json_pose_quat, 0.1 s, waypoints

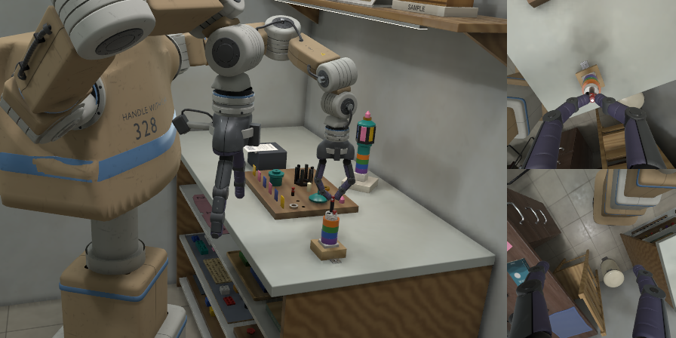R 313 -265 354, 0 0 -100, 0 100 0, 126, tips 0 -74 146, 0 74 147. L 446 325 161, 3 0 -100, 98 18 3, 5, tips 0 12 145, 0 -9 146. Base. Camera 489 -1042 701, -17 93 -34, 98 20 5
{"right": {"position": [0.313, -0.265, 0.354], "rotation": [0.001, 0.000, -1.000, 0.000], "gripper": 0.126, "thumb": [0.000, -0.074, 0.146], "index": [0.000, 0.074, 0.147]}, "left": {"position": [0.446, 0.325, 0.161], "rotation": [0.011, 0.642, 0.767, 0.009], "gripper": 0.005, "thumb": [0.000, 0.012, 0.145], "index": [0.000, -0.009, 0.146]}, "base": [0.000, 0.000, 0.000]}

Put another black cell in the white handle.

{"left": {"position": [0.446, 0.325, 0.158], "gripper": 0.000, "thumb": [0.000, 0.003, 0.141], "index": [0.000, 0.005, 0.139]}}
